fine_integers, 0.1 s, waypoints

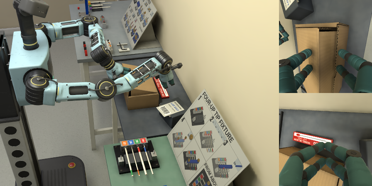R 684 -57 116, 25 36 -90, 19 -93 -32, 0, tips 19 -8 131, 19 5 130, -19 7 130, -19 -7 130. L 481 -22 118, 57 -7 -82, -82 0 -57, 50, tips 19 32 131, 19 -34 131, -19 -35 131, -19 31 130. Base. Camera 227 -1380 1157, 18 76 -62, 98 -22 2
68382,-5672,11587,-27497,-2055,-3982,0,1859,-781,13065,1857,529,13018,-1857,659,13008,-1857,-653,13019,48149,-2216,11753,-18740,19142,-6592,4996,1868,3208,13063,1857,-3408,13105,-1857,-3492,13098,-1857,3089,13043,0,0,0

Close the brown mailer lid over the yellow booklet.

69223,-6428,12335,-27941,-3682,-4829,0,1860,-574,12997,1857,190,12857,-1857,287,12870,-1857,-274,12881,47495,-2205,10828,-19631,20226,-6250,4860,1868,3174,13062,1857,-3268,13097,-1857,-3247,13086,-1857,3114,13040,-100,-15,-11
